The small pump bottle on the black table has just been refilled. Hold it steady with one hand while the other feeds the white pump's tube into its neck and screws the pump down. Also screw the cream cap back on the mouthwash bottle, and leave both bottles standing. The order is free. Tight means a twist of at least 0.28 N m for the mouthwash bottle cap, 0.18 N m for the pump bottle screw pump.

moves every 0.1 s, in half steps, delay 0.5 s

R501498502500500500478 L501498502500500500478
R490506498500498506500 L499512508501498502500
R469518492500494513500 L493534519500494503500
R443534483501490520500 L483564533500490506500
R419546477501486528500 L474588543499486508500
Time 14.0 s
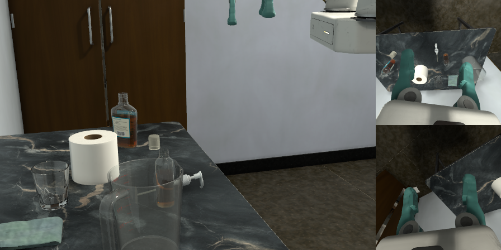C516 R531523578500600500492500400072e594429601 L540514484500600500492500400072e601424517

R403554473499484535500 L469604550501484510500
R397558470498482541500 L469608553501482510500
R397558470498482541500 L470608555498482510500
R399556468497482539500 L472608556498482510500
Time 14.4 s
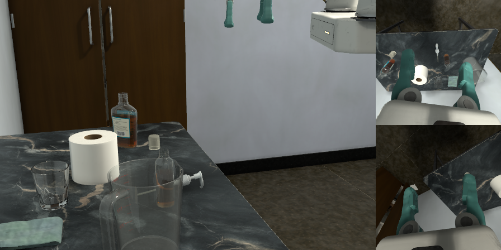C516 R527526577495600501494500400071e592430600 L539518486499600500494500400064e600425516

R399554468494482539500 L472608556499484511500
R399554468493482541500 L469608556499484511500
R397556470493482541500 L469608556499482511500
R396556468493482541500 L469610556498482510500
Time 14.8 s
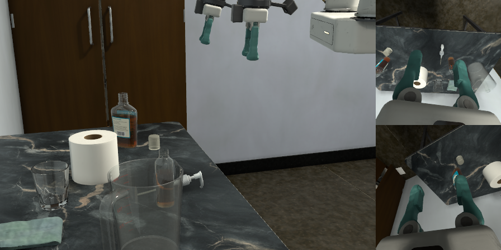C516 R506538571471596499506500400050e580440593 L532541496493600499507500400050e585430513

R399554468491482539500 L469608553498482510500
R402554469489482539500 L469608553498482510500
R413546472489484533500 L474596549498484510500
R431538478491486529500 L479578540498488510500
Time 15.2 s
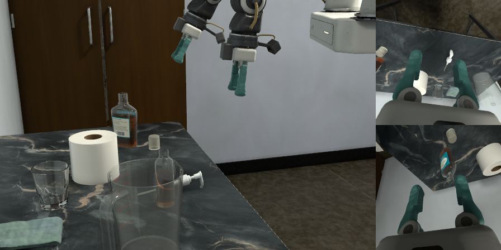C516 R486549565449586491518500402050e569453587 L525562507488599498518500402050e567441516

R457520487493492519500 L488548526498492507500
R482508494496496511500 L496522514
hold
hold
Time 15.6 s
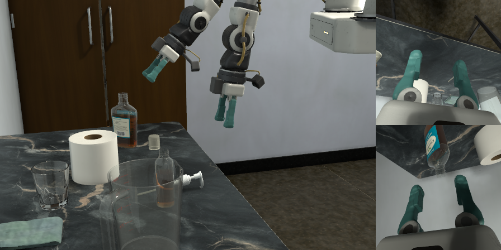C516 R467560559433571480529500404050e559472586 L520583516483598495529500404050e553457524

hold
hold
hold
R504496502 L503496500
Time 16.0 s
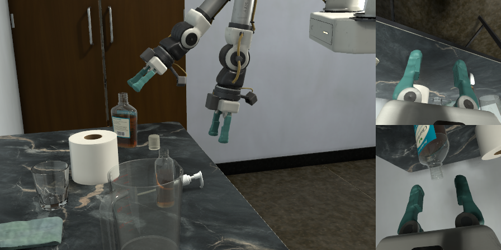C516 R461563557428565475533500405050e557480587 L518590520480598493533500406050e550464528

hold
R504496502
hold
L501498502
hold
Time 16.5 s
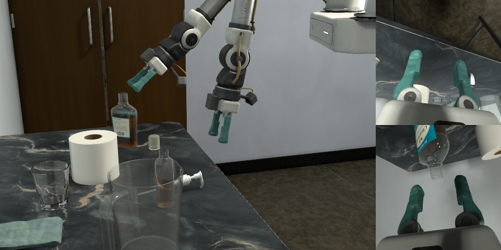C516 R461563557428564475533500405050e557480587 L518590520480598493533500405050e550464528

R498500501
R489510499
R478524496
R467534492
R463536487 L501498502
R467528489
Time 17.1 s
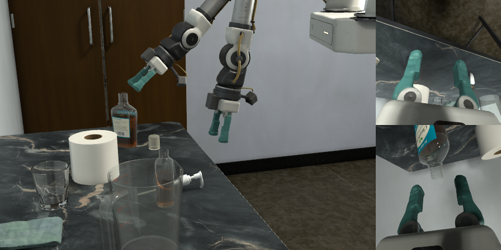C516 R461563557428564475533500405050e557480587 L518589520480598493533500405050e551463528

R479518497
R491506502
hold
hold
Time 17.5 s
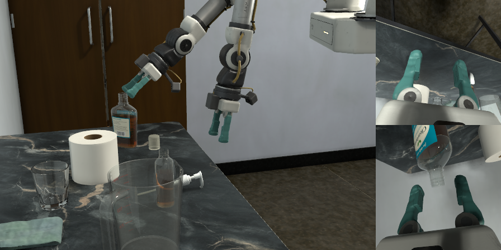C516 R456568555428565475533500405050e556488589 L518589520480598493533500405050e551463528

hold
hold
hold
R507496499
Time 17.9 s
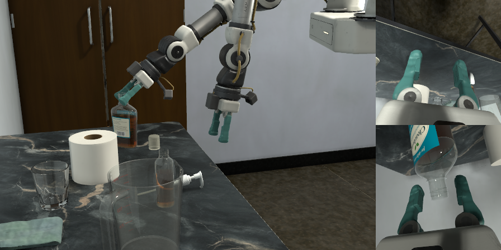C516 R452572554428565475532500405050e556504591 L518589520480598493533500405050e551463528

hold
hold
hold
R504498502500500500463
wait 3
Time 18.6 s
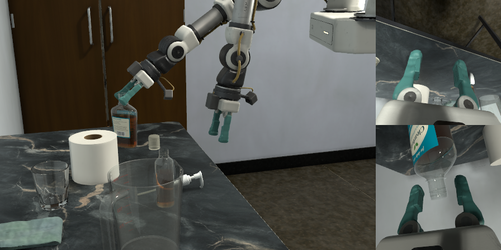C516 R452572554428564475533500405050e556503591 L518589520480598493533500405050e551463528

hold
hold
hold
hold
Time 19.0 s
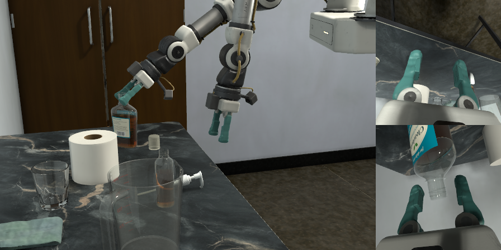C516 R452572554428564475533500405048e556503591 L518589520480598493533500405050e551463528

R506480495500498500500
R508462485500494500500
R512446455498486501500
R522448431500478500500
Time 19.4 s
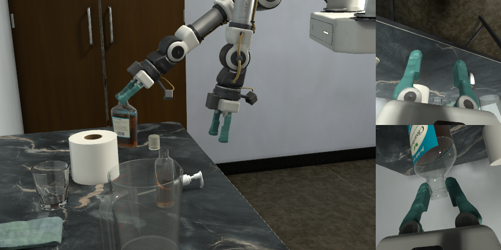C516 R452572554428564475533500405023e556503591 L518589520480598493533500405050e551463528

R542458417500470500500
R562474422500462500500
R585492443498458501500
R601506461498454501500
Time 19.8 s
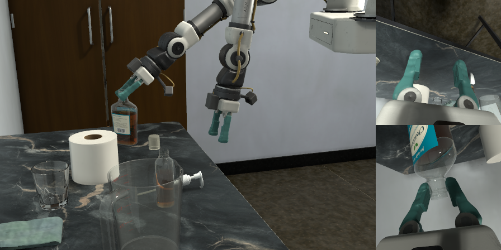C516 R452568552428565474535500406023e555499591 L518589520480598493533500405050e551463528

R613516471500454500500
R611518476499456498500
R607522477499458498500
R596524480499462498500
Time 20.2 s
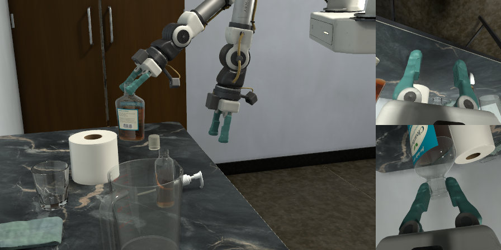C516 R462562536436565458556500417023e554489592 L518589520480598493533500405050e551463528

R569530485500472500500
R539530493498484501500
R516522500
hold
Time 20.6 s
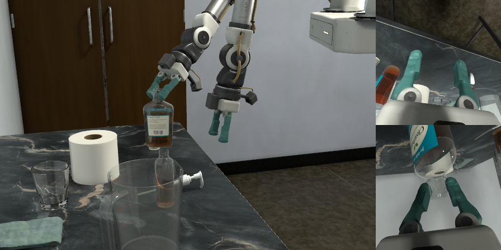C516 R480565531449565443575500434023e553483602 L518589520480598493533500405050e551463528

hold
hold
hold
hold
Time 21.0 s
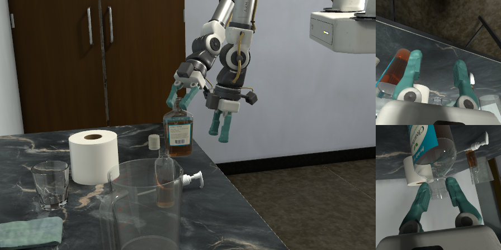C516 R492571528459564435585500447023e552488610 L518589520480598493533500405050e551463528

R501498502
R500498503
hold
hold
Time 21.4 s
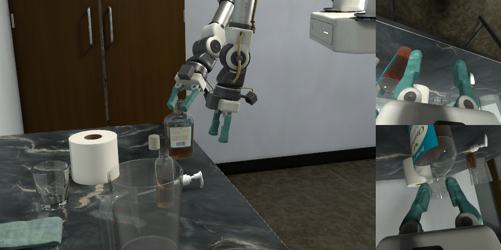C516 R492572529459564435585500447023e552489610 L518589520480598493533500405050e551463528

hold
R503500500500500500540 L497478490
R504498502500500500540 L490456477
R507492508500500500540 L480430459
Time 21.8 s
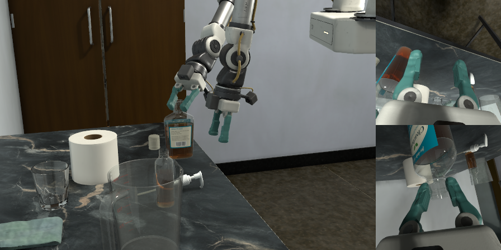C516 R492572529459564435585500447023e552490611 L518589520480598493533500405050e551463528

R513486515501500502540 L473414450
R517476523501502502540 L458404454
R526474527498504501540 L447406472
R532484528496516501540 L427426505
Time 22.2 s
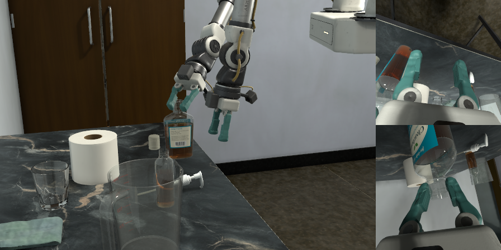C516 R492572529460564435585500447023e552490611 L517586518480598493533500405050e552460527

R539504527494530502533 L412448536
R533524517494542505500 L405468561
R528538508494548508500 L404478569
R526546499494550508500 L406486575
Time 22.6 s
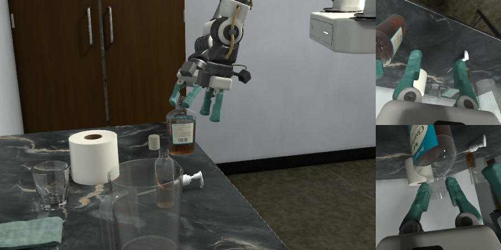C516 R494569532458564435584500446039e552483612 L509569510480598493533500405050e558450522

R527548498495548510500 L413494577
R527548498495548510500 L430514587
R527548498495546510500 L448536593
R527546498497544508500 L470562594
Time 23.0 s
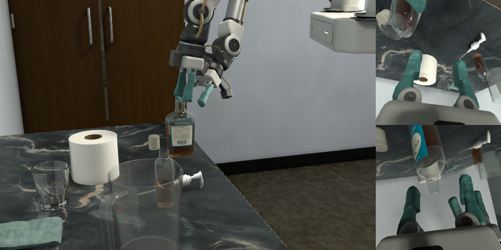C516 R500571536445561443572499431069e554475604 L494562517481598493533500405050e557452527

R523538499499538508500 L490578583
R520530499500530506500 L505594567
R516522500500522506500 L512600551
R510512499 L515592532
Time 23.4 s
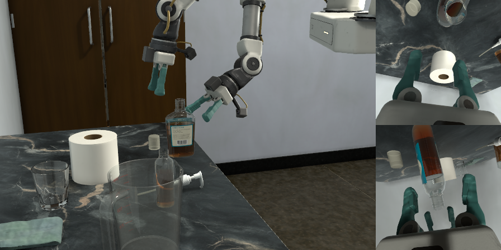C516 R504580535426555461547499412072e556479589 L478563532481598493533500405050e552463535

L516572518
R503500500500502500500 L511540506
L507516502
hold
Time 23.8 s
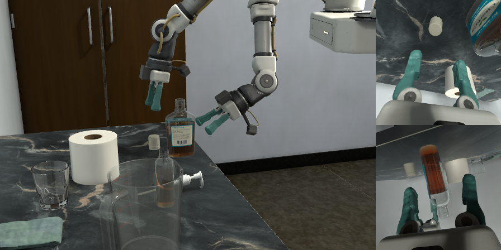C516 R508588535416551479524500403072e560491579 L476581548481598493533499406050e548482544

hold
hold
R485504507 L500514500
R467510510 L496530498
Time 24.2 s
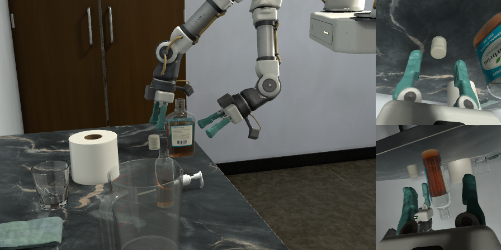C516 R509589535415550482521500402072e560492579 L477590551480598493533500405050e548490545

R447516506 L493546498
R439516497500498500500 L492550497
R448514492 L493544498
R464508492 L497532497
R483502496 L499514498
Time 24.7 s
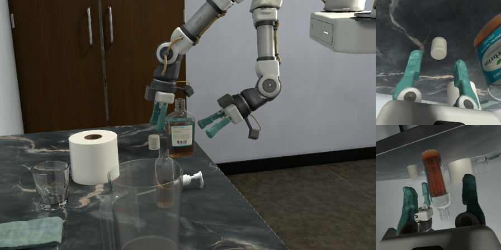C516 R508589535415550482521500402072e560492579 L477591551480598493533500405050e548491545

R496498498
hold
hold
hold
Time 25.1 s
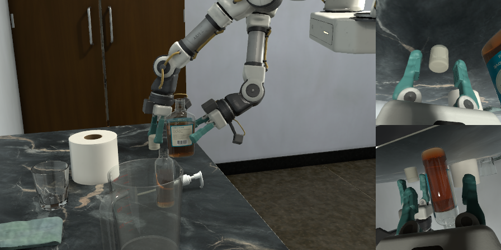C516 R497592535415550481522500402072e560498580 L475601550481598493533500406050e548503543

hold
hold
L506496500
hold
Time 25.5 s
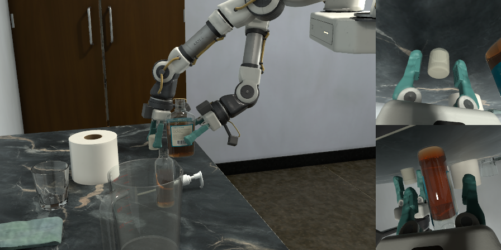C516 R495593534416550481522500402072e560500580 L475603550480598493533500405050e549507542

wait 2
R501498502500500500460 L503498500500500500468
R501498502500500500460
R501498502500500500460
hold
R501498502498500501470 L504496502
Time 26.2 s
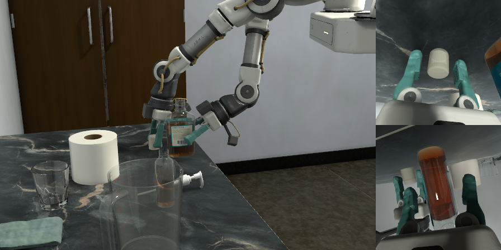C516 R495593534416550481522500402072e560500580 L475603550480598493533500405050e549506542

hold
R501498502
hold
hold
hold
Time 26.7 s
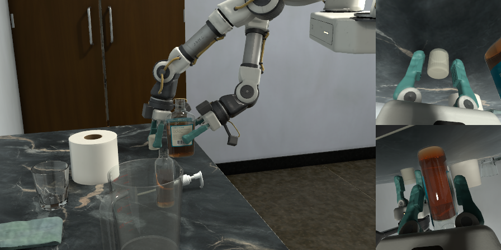C516 R495593534416550481522500402040e560500580 L475603550480598493533500405031e549506542

hold
L503482500
L503462500
L501430502
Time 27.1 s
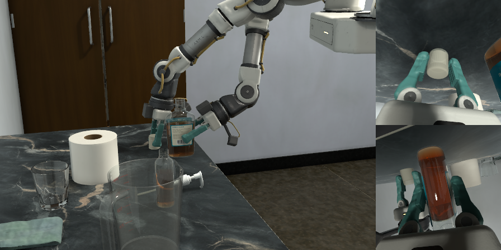C516 R495593534415550481522500402039e560500580 L475603550480598493533500405029e549506542

L503406500
L504384499
L507378496499502498500
L518380487499510498500
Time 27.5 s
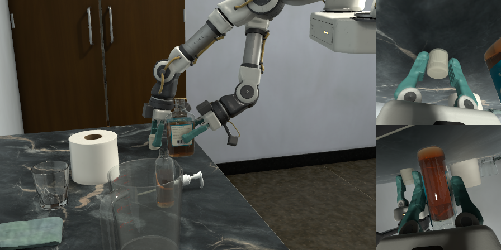C516 R495593534415550481522500402039e560500580 L475602550480598493533500405029e549505542

L533386474499520498500
L554402456499532498500
L571416444499542498500
L577440439499546498500
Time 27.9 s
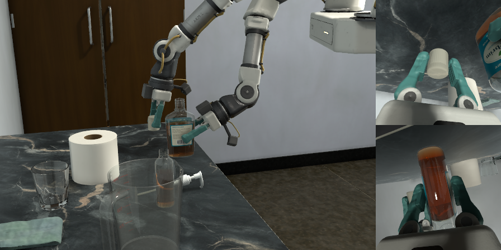C516 R495593534415550481522500402039e560500580 L476583550480598494532501405029e549482545

L572460443500542497500
L550492460500530497500
L526514481
L509518495
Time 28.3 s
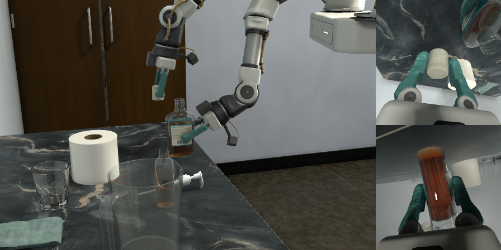C516 R494593534415550481522500402039e560500580 L481565545479598496521500402029e553464542

hold
hold
hold
L501498502
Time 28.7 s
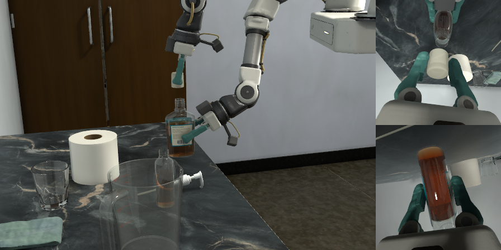C516 R495593534415550481522500402039e560500580 L494557535479598501495500400029e559449531

hold
hold
L500500503
hold
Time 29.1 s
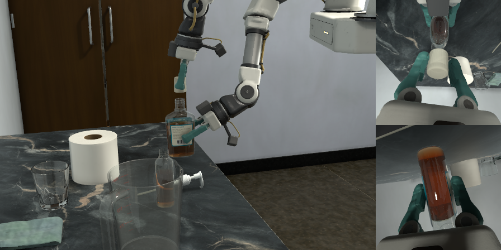C516 R495593534415550481522500402039e560500580 L494559534480598501493500400029e559450530

hold
hold
hold
L503500503
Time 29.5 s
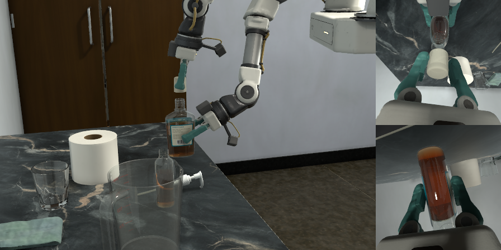C516 R495593534415550481522500402039e560500580 L494559534480598501493500400029e559450530

L502502506498502501500
L502506506
L503508503
L501510502
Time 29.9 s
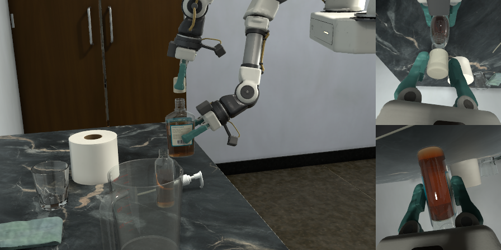C516 R495593534415550481522500402039e560500580 L494559534479598502493500400029e558451530

L501510502
L501510502
L503510500
L503512500
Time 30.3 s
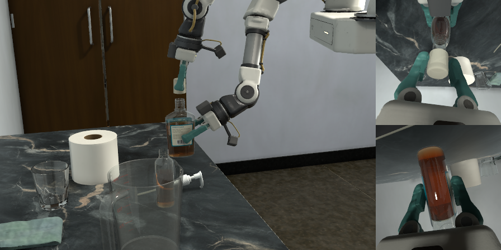C516 R495593534415550481522500402039e560500580 L494560535479598501492499400029e558451531

L501510502
L501510502
L501510502
L504510502
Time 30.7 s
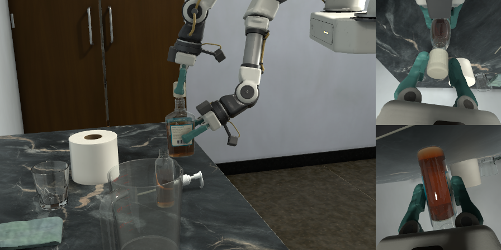C516 R495593534415550481522500402039e560500580 L494563535479598501492499400029e557453531

L503510503
L503510503
L501510502
L503510500
